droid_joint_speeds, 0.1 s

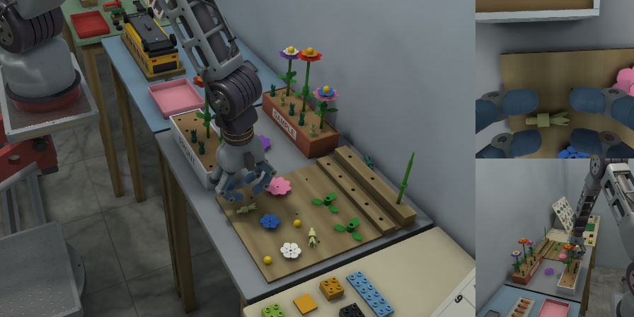R joints 57 43 106 8 29 -64, 603 -460 44, 9 0 -100, 100 -1 9, 22, tips 18 -19 131, 18 19 130, -18 19 130, -18 -19 130. Torso joints 408. Base. Camera 282 -1105 734, 33 69 -64, 90 -43 0

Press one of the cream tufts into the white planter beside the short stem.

[-0.08, -0.02, 0.04, -0.13, -0.18, 1.82, 0.82, 0.000, 0.000, 0.000, 0.000, 0.000, 0.000, 0.000, 0.000, 0.000, 0.000, 0.000, 0.000, 0.000, 0.000, 0.000, 0.00]
